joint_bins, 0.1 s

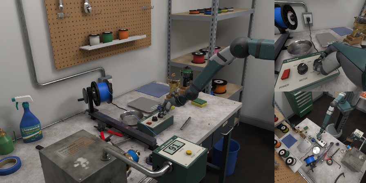R joints -34 81 66 -15 57, 649 449 878, 3 63 -77, 99 -13 -7, 13, tips 15 27 124, 15 64 125, 7 45 63. Torso joints 811. Base. Camera -544 971 1546, 88 -28 -37, -31 -95 -3

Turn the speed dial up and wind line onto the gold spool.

128 128 128 128 128 0 128 128 128 128 128 128 128 128 128 128 128 128 128
